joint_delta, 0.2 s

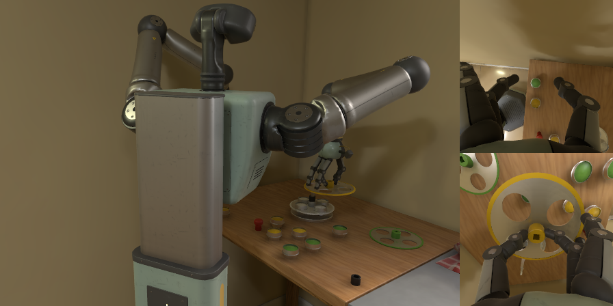R joints 125 45 -123 116 -73 18 14, 482 -248 195, 0 1 -100, -79 61 1, 24, tips 0 -22 145, 23 78 145, 0 20 146, -23 78 145. L joints 148 21 -138 122 -73 18 -40, 498 276 300, 24 44 -87, 87 -49 0, 59, tips 0 40 145, 23 -101 131, 0 -38 147, -23 -102 129. Torso joints 719. Base. Camera -836 -468 582, 88 41 -22, 42 -91 1

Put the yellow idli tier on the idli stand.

R489413514420512538461485t500513496i500500500m500479492r500500500 L502501501500499502498501t500500501i500497497m500500500r500500500 T498
